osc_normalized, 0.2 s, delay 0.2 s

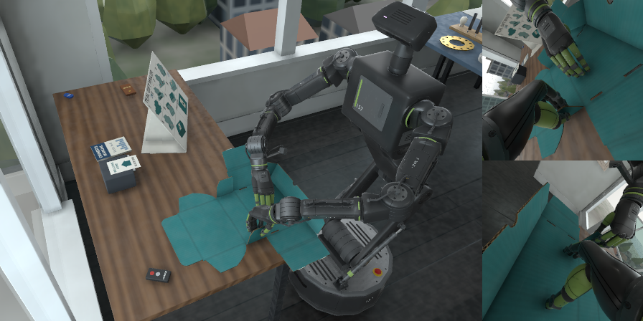R 493 -18 14, 8 1 -100, 16 99 3, 96, tips 16 -13 122, 21 106 124, 4 108 125, -13 107 121, -28 104 102. L 585 121 52, 21 3 -98, -6 100 2, 2, tips 15 -36 125, 21 -52 126, 4 -54 126, -13 -52 122, -28 -52 109. Base. Camera 1064 841 1134, -36 -66 -66, -89 45 3

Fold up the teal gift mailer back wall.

[0.004, 0.001, -0.002, 0.000, 0.000, 0.000, -0.89, 0.000, 0.000, 0.000, 0.000, 0.000, 0.000, 0.000, 0.000, 0.000, 0.000, 0.000, 0.000, 0.000, 0.000, 0.000, -0.037, -0.005, 0.013, -0.002, -0.011, -0.001, 1.00, 0.003, -0.020, -0.012, 0.000, 0.010, -0.007, 0.002, 0.010, -0.004, 0.000, 0.000, 0.000, 0.000, 0.000, 0.000, 0.000, 0.000, 0.000]
